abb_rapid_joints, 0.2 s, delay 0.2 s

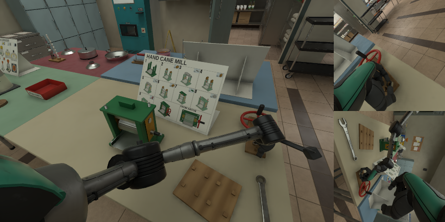R joints 98 100 -83 119 137 -47 -116, 469 -299 1081, 80 16 -58, -20 98 1, 26, tips 15 19 124, 15 76 125, 6 43 74, -10 40 66, -21 39 60. L joints 57 -1 -60 69 18 -69 40, 574 -119 818, 0 0 -100, -95 32 0, 5, tips 18 -32 106, 18 -60 108, 6 -44 69, -10 -40 61, -21 -40 55. Torso joints 245. Base. Head 26 33. Camera 135 38 1307, 68 36 -64, 43 -90 -5
T_ROB_R: MoveAbsJ [98.1,99.8,-83.4,119.3,136.7,-47.3,-116.4], vmax, fine, tool0;
T_ROB_R: g_MoveTo 25.7;
T_ROB_R: Set_thumb [14.5,18.8,124.1];
T_ROB_R: Set_index [14.8,75.8,125.0];
T_ROB_R: Set_middle [6.2,43.2,74.1];
T_ROB_R: Set_ring [-9.8,40.4,66.0];
T_ROB_R: Set_little [-21.4,38.6,60.0];
T_ROB_L: MoveAbsJ [56.9,-1.5,-59.6,69.4,18.0,-69.0,39.5], vmax, fine, tool0;
T_ROB_L: g_MoveTo 4.7;
T_ROB_L: Set_thumb [17.5,-32.4,106.1];
T_ROB_L: Set_index [18.4,-60.5,107.8];
T_ROB_L: Set_middle [6.3,-43.7,69.1];
T_ROB_L: Set_ring [-9.8,-40.3,61.3];
T_ROB_L: Set_little [-20.7,-39.5,55.2];
Set_torso [244.5];
Set_base [0.0,0.0,0.0];
Set_head [25.8,33.1];

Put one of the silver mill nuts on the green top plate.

T_ROB_R: g_MoveTo 25.8;
T_ROB_R: Set_thumb [14.7,19.2,124.1];
T_ROB_R: Set_index [14.7,76.2,125.0];
T_ROB_R: Set_middle [6.2,43.3,74.3];
T_ROB_R: Set_little [-21.3,38.6,60.1];
T_ROB_L: MoveAbsJ [58.8,-1.5,-58.0,72.1,19.3,-73.1,38.8], vmax, fine, tool0;
T_ROB_L: g_MoveTo 0.0;
T_ROB_L: Set_thumb [17.5,-34.3,105.0];
T_ROB_L: Set_index [18.3,-57.2,106.0];
T_ROB_L: Set_middle [6.3,-43.7,65.3];
T_ROB_L: Set_ring [-9.8,-41.3,57.7];
T_ROB_L: Set_little [-20.8,-40.8,52.7];
Set_base [0.0,-0.2,0.0];
